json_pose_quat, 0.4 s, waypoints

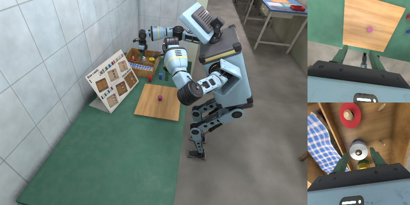R 700 -273 78, 0 1 -100, -1 -100 -1, 65. L 382 285 283, 0 1 -100, 1 -100 -1, 65. Base. Camera 282 1205 912, 14 -72 -68, -97 -22 3
{"right": {"position": [0.700, -0.273, 0.078], "rotation": [0.007, -1.000, 0.005, -0.001], "gripper": 0.065}, "left": {"position": [0.382, 0.285, 0.283], "rotation": [0.004, -1.000, -0.006, -0.002], "gripper": 0.065}, "base": [0.000, 0.000, 0.000]}

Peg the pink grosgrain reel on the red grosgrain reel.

{"right": {"position": [0.678, -0.280, 0.118], "rotation": [0.007, -1.000, 0.004, -0.001], "gripper": 0.069}, "left": {"position": [0.382, 0.286, 0.283]}}
